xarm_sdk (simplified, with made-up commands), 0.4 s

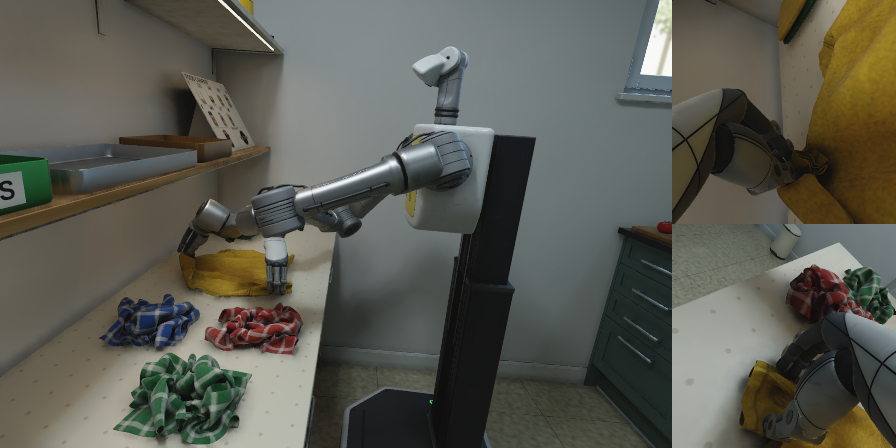R 497 62 817, 1 -2 -100, -26 96 -2, 50, tips 13 18 134, 25 84 135, 7 84 135, -11 84 131. L 824 -8 865, 53 5 -85, -31 94 -14, 0, tips 17 -43 135, 24 -58 136, 8 -59 137, -11 -52 132. Base. Camera 250 1104 1313, 8 -96 -26, -99 -10 7
right.set_servo_cartesian([497.1, 61.7, 817.3, -178.7, 0.0, -164.8])
right.set_gripper_position(409)
right.move_thumb(13.2, 17.8, 134.2)
right.move_index(24.7, 84.2, 135.1)
right.move_middle(6.5, 83.5, 135.1)
right.move_ring(-11.5, 84.4, 131.1)
left.set_servo_cartesian([824.5, -7.6, 865.1, -170.7, 30.7, -156.9])
left.set_gripper_position(0)
left.move_thumb(17.1, -42.6, 135.1)
left.move_index(24.5, -57.6, 135.9)
left.move_middle(7.5, -58.9, 136.8)
left.move_ring(-11.3, -51.8, 131.8)
base.move(0.0, 0.0, 0.0)

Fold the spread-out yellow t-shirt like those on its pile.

right.set_servo_cartesian([497.7, 60.7, 814.4, -178.1, -0.2, -164.9])
right.set_gripper_position(223)
right.move_thumb(16.0, 33.8, 134.3)
right.move_index(24.7, 68.1, 135.1)
right.move_middle(6.7, 83.1, 135.2)
right.move_ring(-11.5, 67.7, 131.2)
left.set_servo_cartesian([825.0, -7.3, 864.7, -170.7, 30.7, -156.9])
left.move_thumb(22.8, -84.6, 112.6)
left.move_index(20.2, -34.1, 124.1)
left.move_middle(5.7, -44.1, 129.3)
left.move_ring(-11.3, -52.3, 131.6)
